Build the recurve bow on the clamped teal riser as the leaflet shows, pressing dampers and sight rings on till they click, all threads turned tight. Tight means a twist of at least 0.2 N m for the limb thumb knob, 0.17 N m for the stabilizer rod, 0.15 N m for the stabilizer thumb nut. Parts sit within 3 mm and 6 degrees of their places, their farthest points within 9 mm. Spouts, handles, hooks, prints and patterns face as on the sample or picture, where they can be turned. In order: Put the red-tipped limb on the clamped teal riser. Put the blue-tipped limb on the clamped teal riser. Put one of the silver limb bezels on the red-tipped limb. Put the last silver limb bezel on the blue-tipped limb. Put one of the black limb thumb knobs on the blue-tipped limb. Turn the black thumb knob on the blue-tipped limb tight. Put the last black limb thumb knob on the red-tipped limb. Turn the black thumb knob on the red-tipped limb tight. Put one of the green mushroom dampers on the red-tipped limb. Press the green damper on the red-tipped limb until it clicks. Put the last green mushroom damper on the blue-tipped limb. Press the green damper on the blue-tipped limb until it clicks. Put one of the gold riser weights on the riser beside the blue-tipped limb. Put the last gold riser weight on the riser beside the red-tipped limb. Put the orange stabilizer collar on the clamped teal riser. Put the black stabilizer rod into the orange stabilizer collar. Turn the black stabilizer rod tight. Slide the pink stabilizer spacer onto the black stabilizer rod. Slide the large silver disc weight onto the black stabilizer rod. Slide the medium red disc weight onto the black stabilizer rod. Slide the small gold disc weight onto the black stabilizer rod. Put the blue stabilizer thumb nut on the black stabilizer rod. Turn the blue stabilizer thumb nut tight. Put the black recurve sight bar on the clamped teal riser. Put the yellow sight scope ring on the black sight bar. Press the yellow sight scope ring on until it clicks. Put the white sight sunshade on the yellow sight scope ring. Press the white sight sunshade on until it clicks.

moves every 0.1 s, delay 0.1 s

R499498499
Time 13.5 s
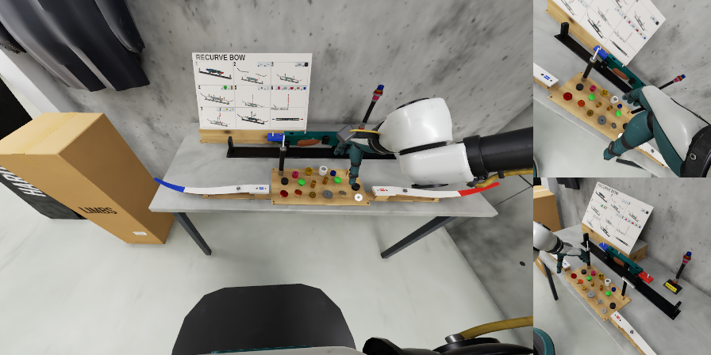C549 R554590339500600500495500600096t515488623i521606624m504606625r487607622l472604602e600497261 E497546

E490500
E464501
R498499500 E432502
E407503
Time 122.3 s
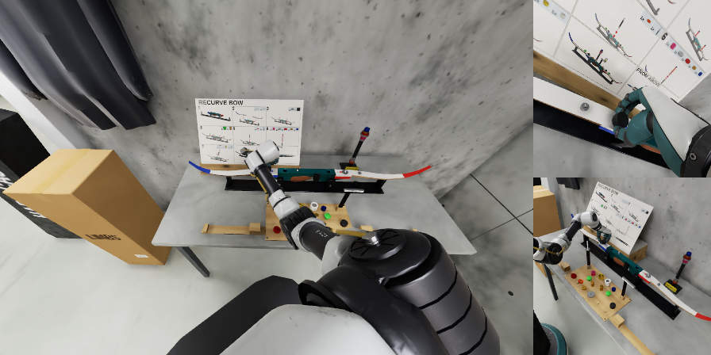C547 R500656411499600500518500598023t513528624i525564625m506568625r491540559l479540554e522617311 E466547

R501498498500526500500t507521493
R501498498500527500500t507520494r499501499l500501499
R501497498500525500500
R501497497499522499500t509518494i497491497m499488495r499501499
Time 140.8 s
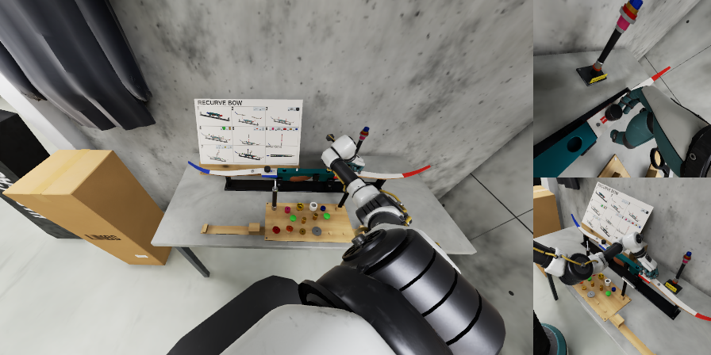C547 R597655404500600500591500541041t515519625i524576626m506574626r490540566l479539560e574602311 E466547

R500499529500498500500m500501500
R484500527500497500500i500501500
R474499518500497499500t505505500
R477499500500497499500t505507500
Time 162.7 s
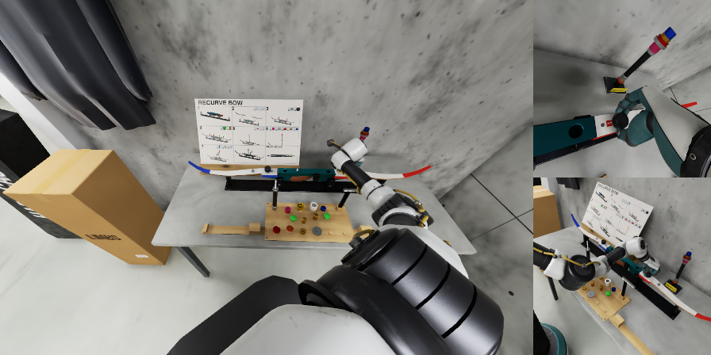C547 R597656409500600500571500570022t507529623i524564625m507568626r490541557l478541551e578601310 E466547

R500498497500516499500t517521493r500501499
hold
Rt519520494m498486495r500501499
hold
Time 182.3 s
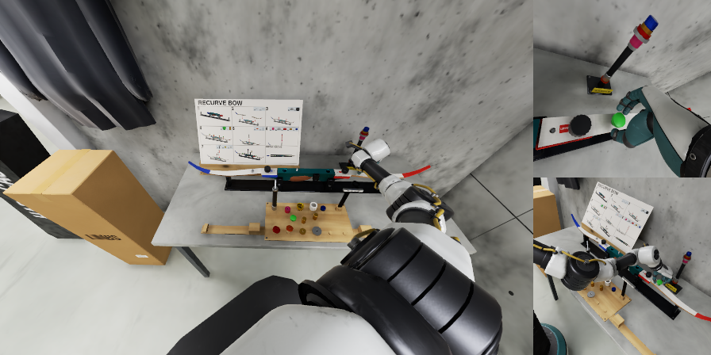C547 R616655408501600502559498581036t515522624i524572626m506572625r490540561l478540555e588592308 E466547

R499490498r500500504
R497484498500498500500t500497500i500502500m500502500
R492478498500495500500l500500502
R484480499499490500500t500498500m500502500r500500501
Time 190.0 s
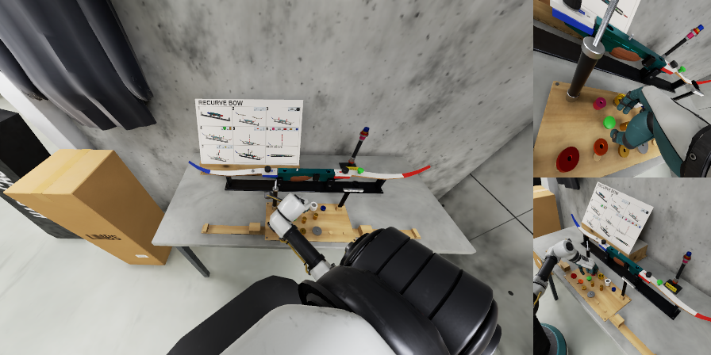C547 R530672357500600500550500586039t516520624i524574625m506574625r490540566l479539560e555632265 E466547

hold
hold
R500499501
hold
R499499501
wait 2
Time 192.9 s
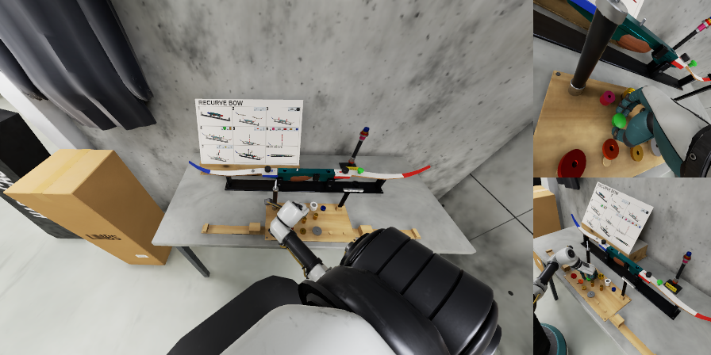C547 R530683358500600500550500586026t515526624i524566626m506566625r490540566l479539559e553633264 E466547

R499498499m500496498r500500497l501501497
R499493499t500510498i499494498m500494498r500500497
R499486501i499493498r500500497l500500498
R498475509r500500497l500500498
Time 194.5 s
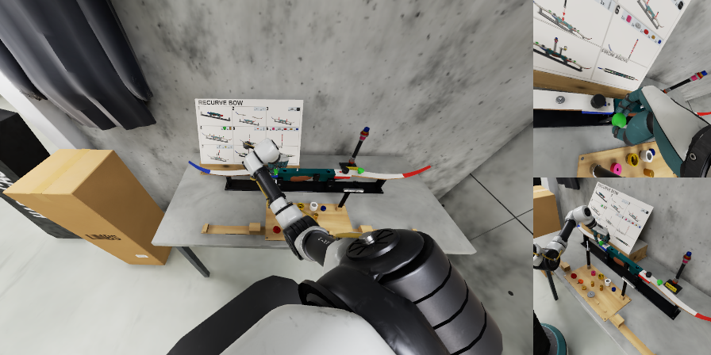C547 R506647400499600499549501587024t515527624i524565625m507566625r490542556l478542551e525622305 E466547

R447494523502501499500
R453502521
R462508518501501499500
R477512511
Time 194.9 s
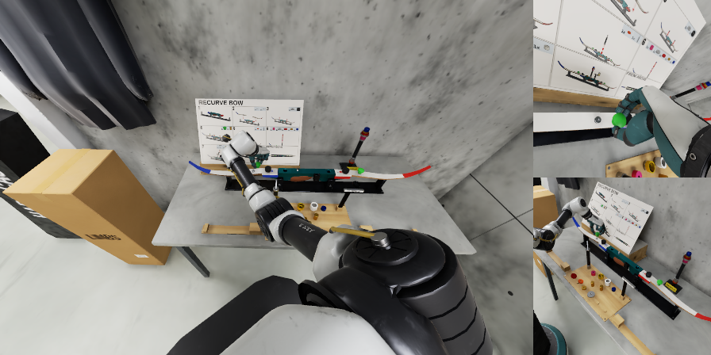C547 R486646410500600501550499587024t515527624i524565625m507566625r490542556l478542551e506610313 E466547

R489511504501500500500
R498507499
hold
hold
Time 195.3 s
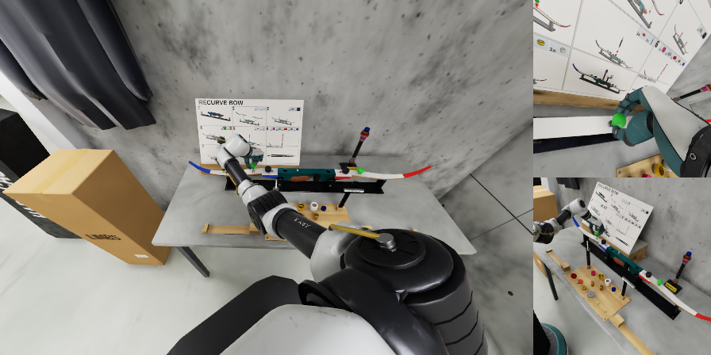C547 R482650412501600501550499586024t515527624i524565625m507566625r490542556l478542551e500604316 E466547

hold
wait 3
R501498498
hold
hold
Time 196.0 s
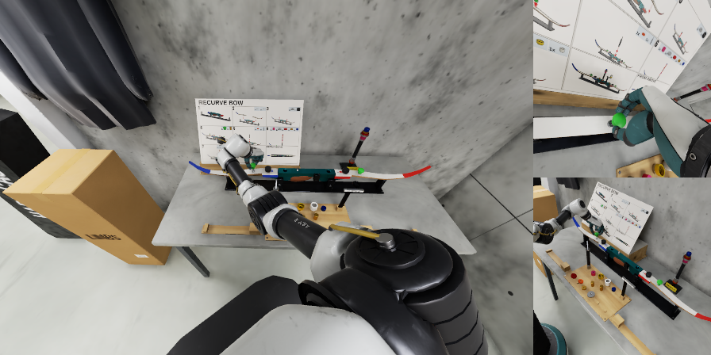C547 R482651412501600501550498586024t515527624i524565625m507566625r490542556l478542551e501605316 E466547

hold
R499501498
R499503498
R499505498
R500505499
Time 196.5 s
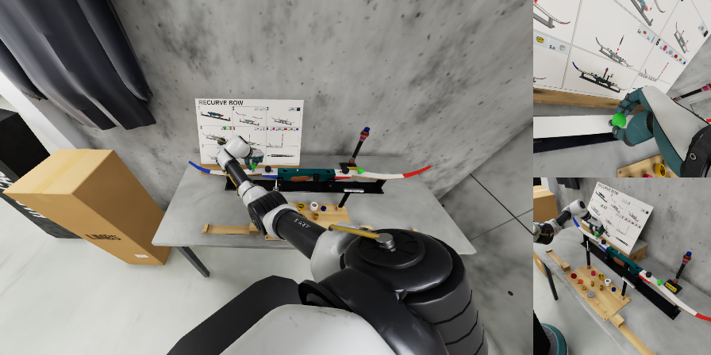C547 R482652412501600501550498586024t515527624i524565625m507566625r490542556l478542551e501605315 E466547

R500505498
R500504499
Rt502511497r500501499
hold
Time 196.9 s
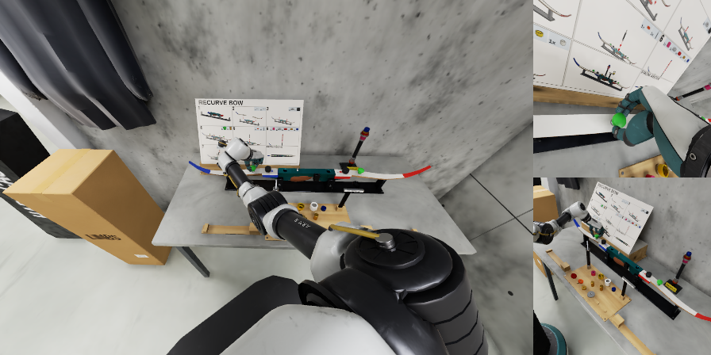C547 R482655412501600501550499586024t515527624i524565625m507566625r490542556l478542551e501605315 E466547

hold
R499499498t503521494i498489497m499490497r500500501l501500501
hold
Rt501507498i499497499m500497499l500500501
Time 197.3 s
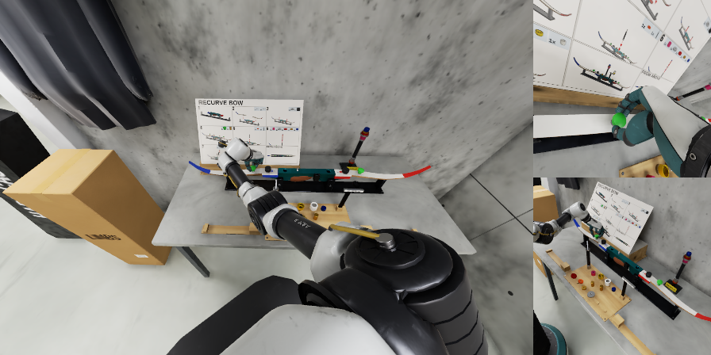C547 R482655412501600501550498586023t516528624i524565625m506566625r490543556l478542551e500605316 E466547

Rt500498500i500501500m501501500r500500499l499500499
Rt500496500i500503500m501504500
Rt500495500i500505500m500505500
hold
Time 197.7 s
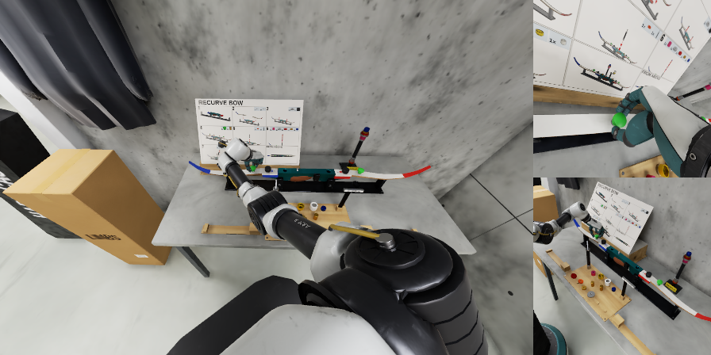C547 R481655412501600501550499586030t516524624i524569626m507570625r490543556l477542550e500605315 E466547

Ri500504500r500500501l501500501
R501498499i500502500r500497503l501499503
R501497499t499499500r500498506l501498506
R500493498r500499504l501499503
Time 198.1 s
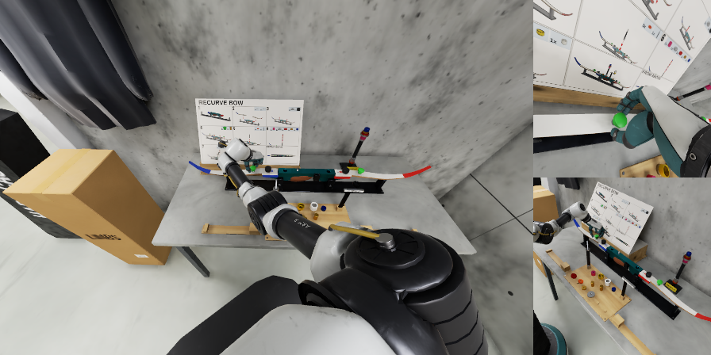C547 R482655412501600501550499586035t516522624i524572626m507572625r490541558l478541552e501605315 E466547

R500487498r500500503l501498503
R499485497r500501504l501498503
R500486498
R500491498r500500502
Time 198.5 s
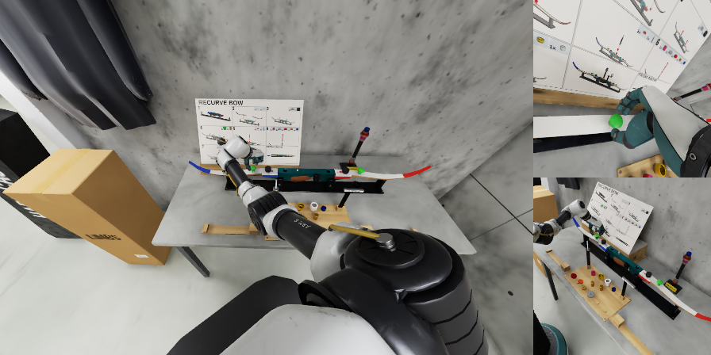C547 R482650412501600501550498586036t515522624i524572626m507572625r490541564l479538558e501605315 E466547

R500495498r500500502l500501501
Rr500499501
Rt500505501i500493500m500494500r500499501l500501501
Rt500511501i500487500m500488500
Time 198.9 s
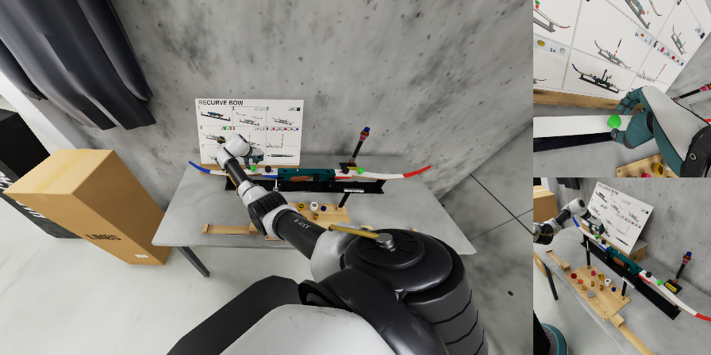C547 R482650412501600501550498586035t515522624i524572626m507571625r490540566l479539559e501605315 E466547

Rt500511500i500487500m500488500
Rt500506500i500493500m500494500
Rt500505500i500497500m500497500
Rt500505499i499497499m500497499
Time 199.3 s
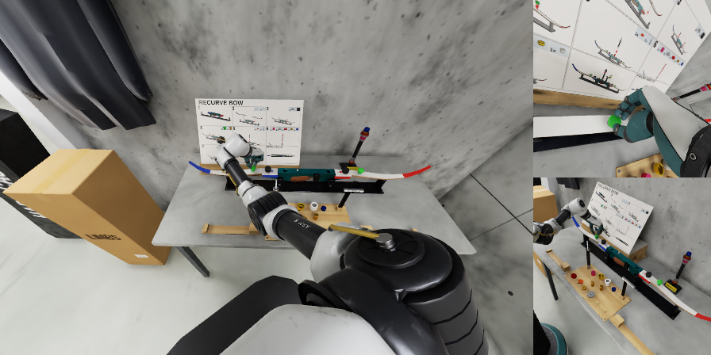C547 R482650412501600501550498586012t515532625i524559626m507559626r490540566l479539559e501605315 E466547

Rt501514495i498492497m499492497r500501498l500500498
R500503499t500501500i500500499m499500500r500501500l500500501
R500508499i501503501m500502501r500500501l500500501
R501512500
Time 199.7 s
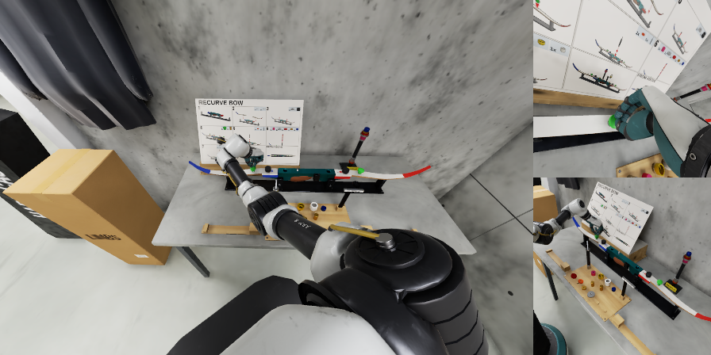C547 R482651412501600501550499586001t515539623i523555624m506555624r490541565l479539559e501605315 E466547

R501515500
R500519499500500500500m501505503
R501522498m501507504
R501522498m501508505
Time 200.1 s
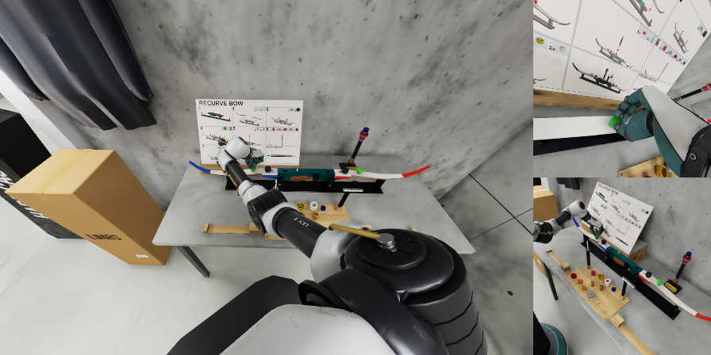C547 R481652415501600503550497586005t514535624i524558626m506553622r490540566l478539560e500604318 E466547

Rm501509505
Rm501510506
Rt502501500m501512506
Rm501513507
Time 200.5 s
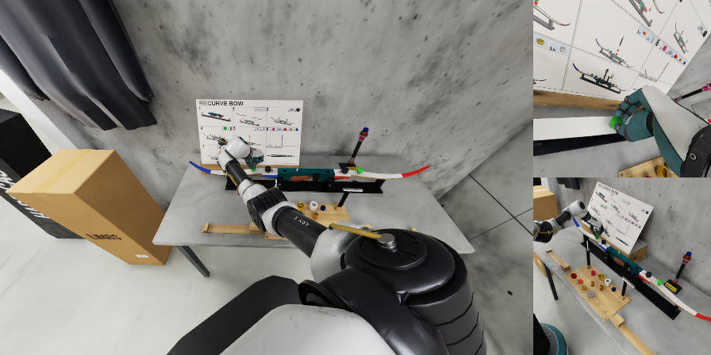C547 R481652415500600503550497586006t513535624i524558626m506553622r490540566l478539560e500603319 E466547

R501520497t503502500m501513507
R501515496t504502500m501514507
R501508496m501515507
R500501495t504501500m501516508
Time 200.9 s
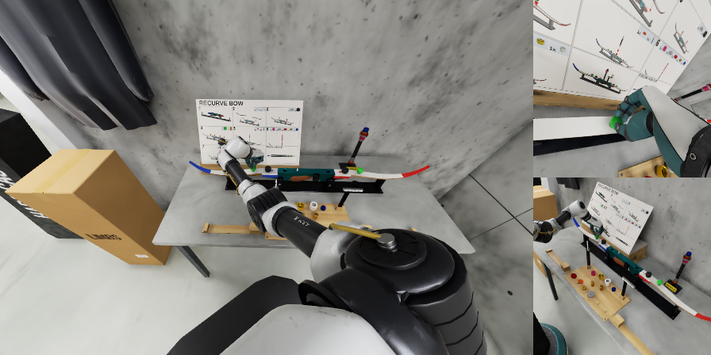C547 R481652415501600503550497586006t514536624i524558626m506554623r490540566l478539560e500603318 E466547

R500497496t503501500m501516508
R501496497t501500500m501516507
R501497497t499488500i500511500m500527503
R500496498t498484500i500515500m499512497
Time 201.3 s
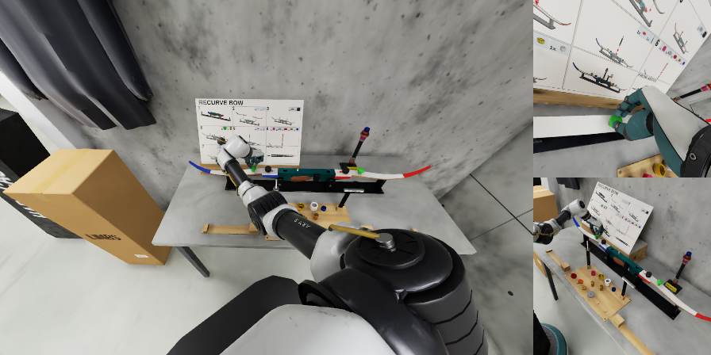C547 R482651412501600502550498586019t517534624i524561626m507574630r490540566l478539560e501605315 E466547

Rm499501495
Rm500494497
Rm500495498
hold
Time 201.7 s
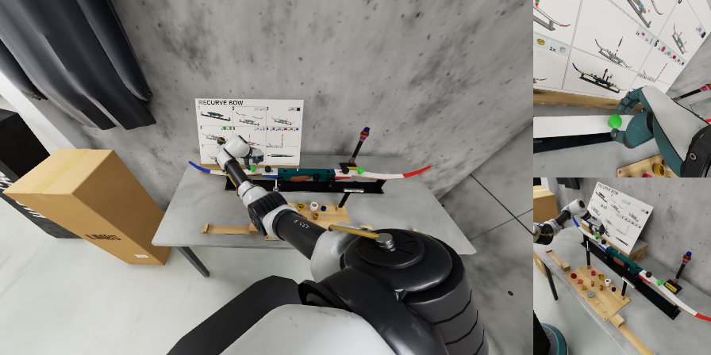C547 R482651412501600502550498586038t515521624i524573626m506574626r490540566l478539560e501605315 E466547

R500500499
R500505499
R500508499
R500509498
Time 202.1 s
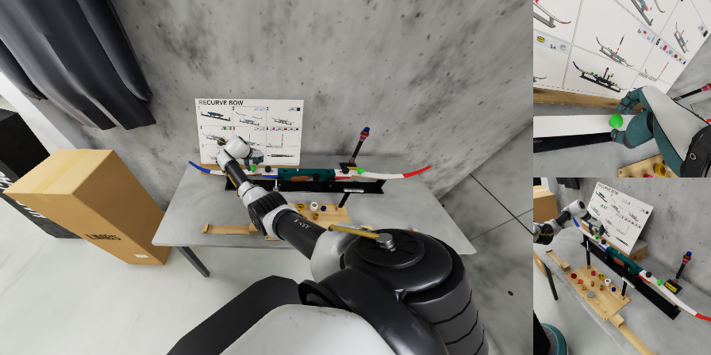C547 R482653412501600502550498586037t515521624i524573626m506573625r490540566l478539560e501605315 E466547

R500506498
R500502498
R500499499
hold
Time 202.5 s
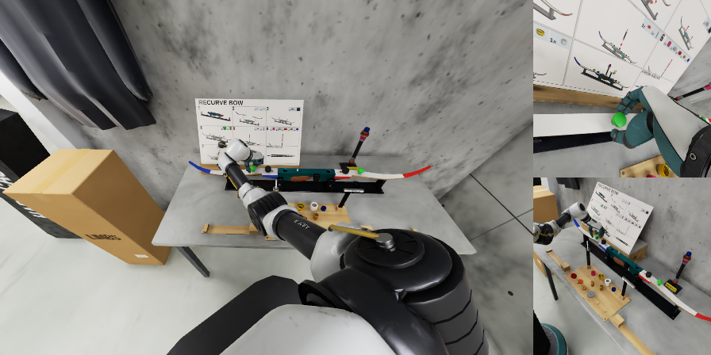C547 R482655412501600502550498586037t515521624i524573626m506573625r490540566l478539560e501605315 E466547

Rt500505500i500494500m500490500
hold
Ri500494500m500495500
Rt500504500i500495500m500502499
Rt500504500
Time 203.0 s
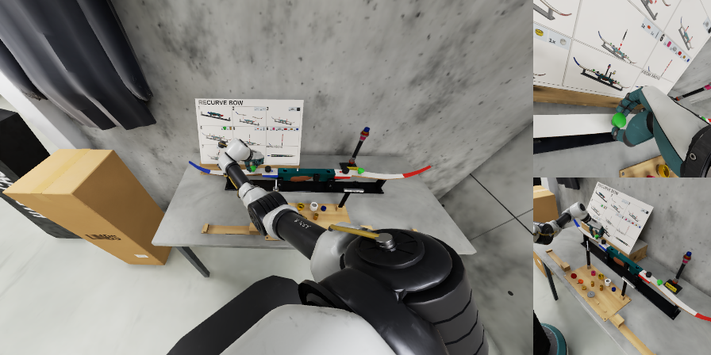C547 R482655412501600502550498586027t515526624i524566626m506568626r490540566l478539560e501605315 E466547

Rt500499500i500498500m500499500
Rt500503499i499496499m500496500r500500499l500500499
Rt501508498i499493498m500494499r500500497l501500497
Rt501511498m500493498
Rt501510498i499493498r500500497l501501497
Rt500508498i499494498m500495498r500500497
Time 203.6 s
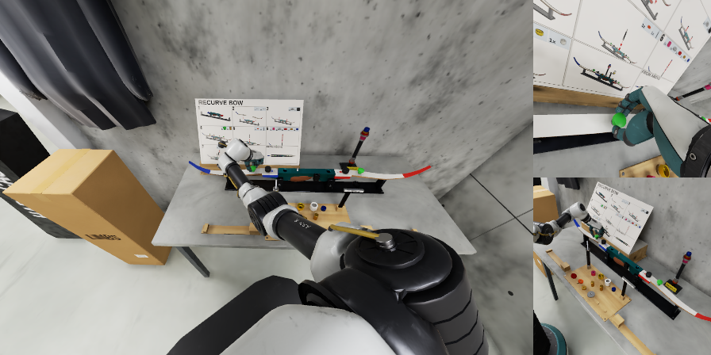C547 R482655412501600502550498586024t515528624i524566626m506567625r490540564l479539557e501605315 E466547

Rt500506499i499495499m500496499l500500498
Rt500507498m500495498r500500497l500500498
Rt501508498i499494498l500500498
Rt501509498i499493498m500494498r500500497l500501498
Rl500501498
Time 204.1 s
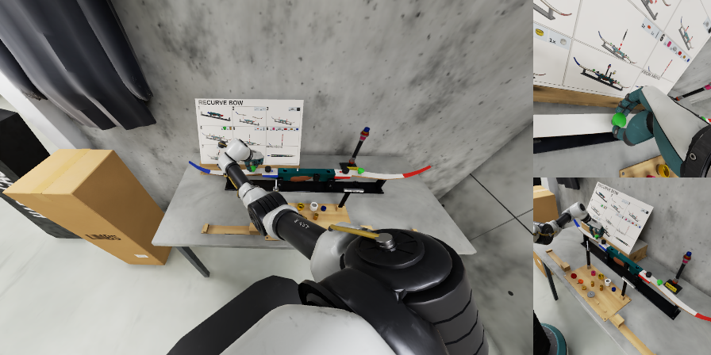C547 R482655412501600502550498586024t515528624i524566625m507567625r491540559l479540553e501605315 E466547

R499497498r499501498l500501498
R499496498
hold
Rr500502499l500501499
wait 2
Rt500505499i499497499m500497499
Rt500499500i500499500m500499500r500499500l500499500
Rt500498500i500502500m500502500
Rt500496500i500504500m500504500
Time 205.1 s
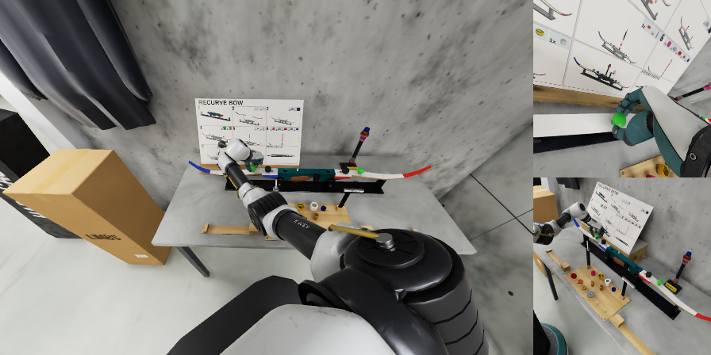C547 R482655412501600502550498586027t515527624i525567626m507569626r490542556l478541551e501605315 E466547

Rt500495500i500506499m500505499r500499502l500500501
Rr500499504l501499503
Ri499502500m500501500l501498506
Rr500500506l500499504
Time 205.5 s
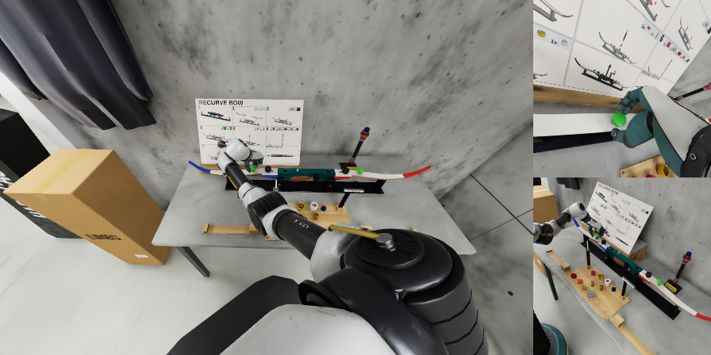C547 R481655412501600502550498586036t515522624i525573625m507573625r490540559l478541553e501605315 E466547

R501495499l500500502
R501490498i500499500r500500504l500500502
R504484499500498500500t500497500i500502500m500502500
R510481500500494500500r500500502
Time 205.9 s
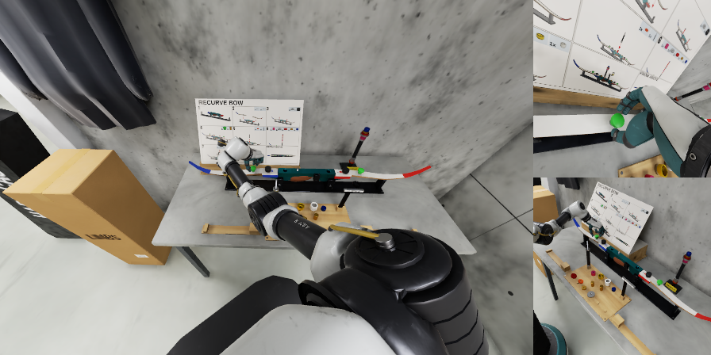C547 R482652412501600502550498587036t515522624i524572625m507573625r490540565l478540557e501605315 E466547

R518484502500489500500l501500502
R525492503499484500500
R529498502499481500500
R529500500499481500500
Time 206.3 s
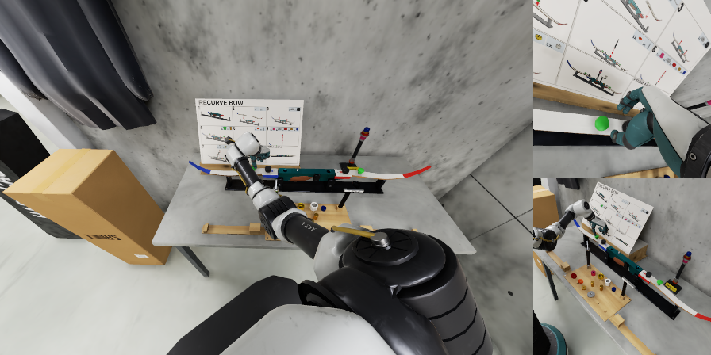C547 R492648414501600501531499595041t515519624i524575625m507575625r490540566l479540559e511611314 E466547

R525504496499482501500
R520511492500484501500
R514515492500489500500
R506514495500495500500
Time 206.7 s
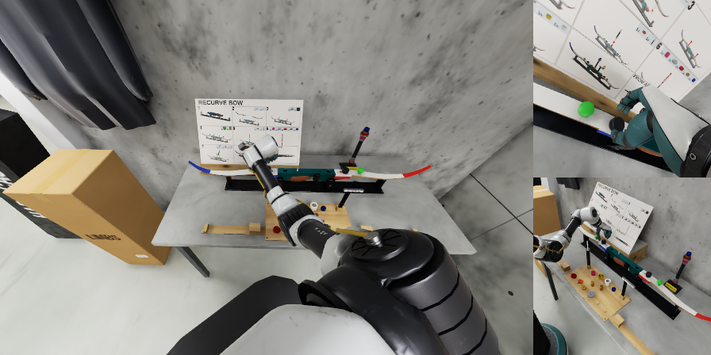C547 R500653412500600500509500600041t515519624i524575625m507575625r490540566l479540559e523617311 E466547

R501509498
hold
hold
hold
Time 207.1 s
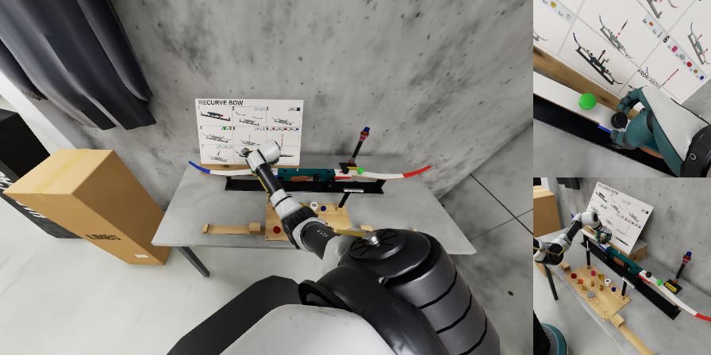C547 R500656412500600500508500600041t515519624i524575625m507575625r490540566l479540559e524617311 E466547

Rt500506500i500495500m500495500
Rt500510500
Rt500505500i500495500m500495500
Rt500504500i500495500m500495500
Rt500499500i500497500m500497500
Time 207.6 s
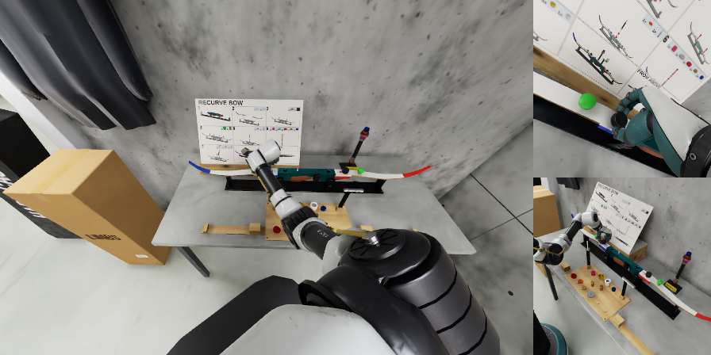C547 R500656412500600500508500600029t515526624i524569626m507569626r490540566l479540559e524617311 E466547

Rt501508498i500496499m499496498r500500499l500500499
Rt502517495i499493498m499492497r500500497l500500497
Rt502524493i498490497m499490496
R500498498500501500500t502522493m500490496r500500497l501500498
R500498499500506500500t502523493i499489497m500488496r500500497l501501498
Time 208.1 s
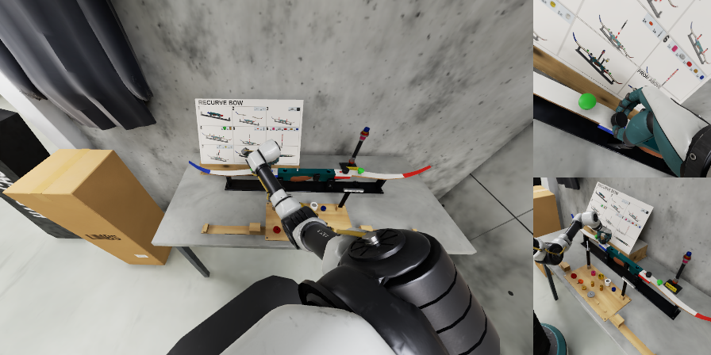C547 R500656411500600500508500600024t515529624i523567625m506568625r490540563l479540557e524617311 E466547

R500498499500513500500t502522493l500500498
R499498499500521500500r500500497l500500498
R499498499500526499500r500500497l500500498
R500498499500529499500
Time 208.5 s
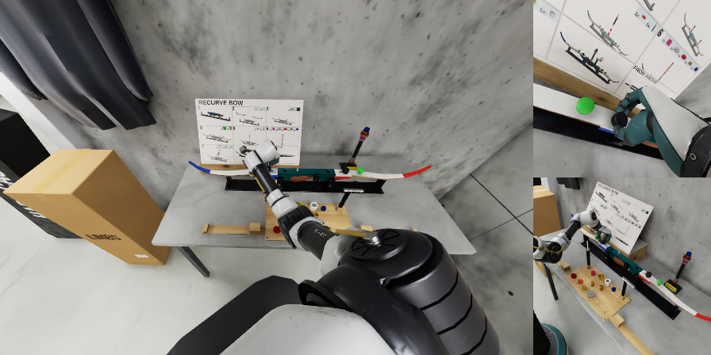C547 R500656412499600500529500596023t511529624i524565625m507568625r491540560l479540554e518615312 E466547

R501498498500529500500t509522493m499487495r500501497l500501498
R501498498500529500500
R501498498500528499500t512521493i497492497
R501498497500525499500r499501499l500501499
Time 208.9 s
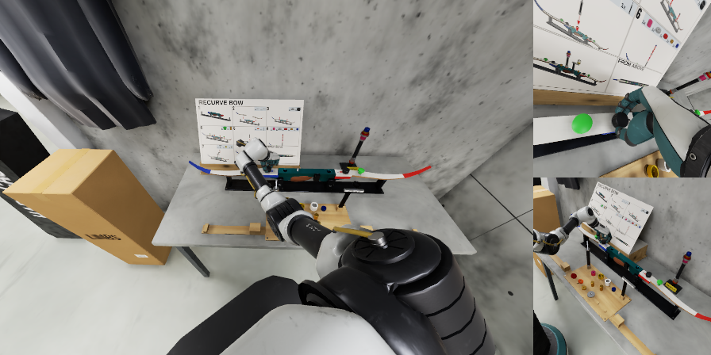C547 R500656412499600500560500580022t509529623i525564625m507568625r491541557l479541552e512611315 E466547

R501498497500520500500t514521494i497493498
R501498497500512500500t514522493i498492498r499501499
hold
Rt516522493r500501499
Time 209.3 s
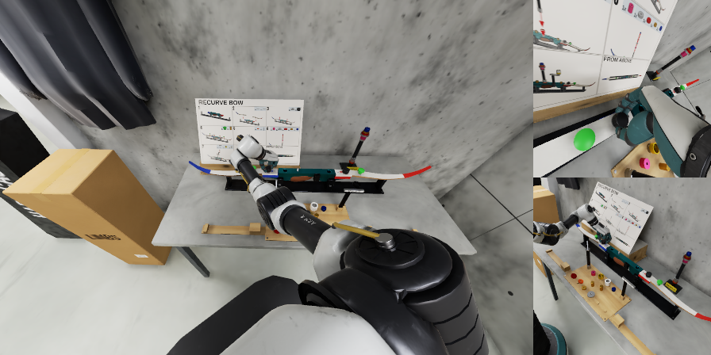C547 R500656412500600501579499561023t508529623i524564625m507569626r490542556l478542551e507604318 E466547

hold
R501498497t516520494r500501500
Rt516519494m499488495
Rt515518495i497493498
Rt507509498i498496499m499494498
Rt499500500i500499500m500500501
Rt499498500i500502500m500502500
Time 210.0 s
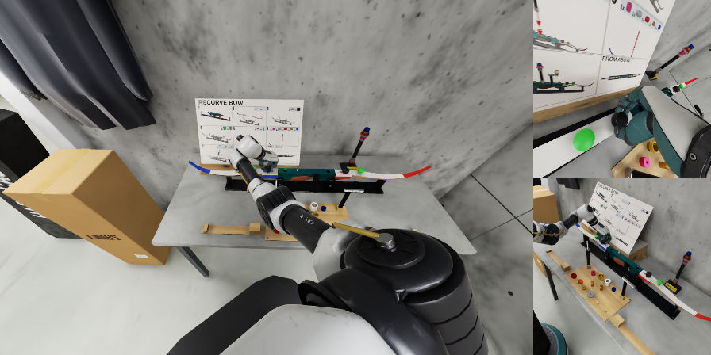C547 R500656412500600501579499561024t511528624i525565625m507569626r490543556l478542551e506604319 E466547

Rt499496500i500504500m500504500
Rt501492500i499508500m500507499r500499502l500499501
Rt503493500i499508500m500504500r500500504l500500503
Rt504496500i499504500m500501500r500499504l500499503
